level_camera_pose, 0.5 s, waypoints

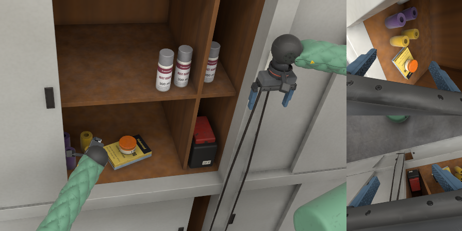R 402 854 1039, 0 100 0, -97 0 -23, 110. L -191 1282 1152, -21 69 70, 27 -64 72, 110. Camera 1548, 7 67 74, 99 -11 0
R601713510500600500403500477110 L452821538479569570527436572110

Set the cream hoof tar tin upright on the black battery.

L471845565481565573578465552110
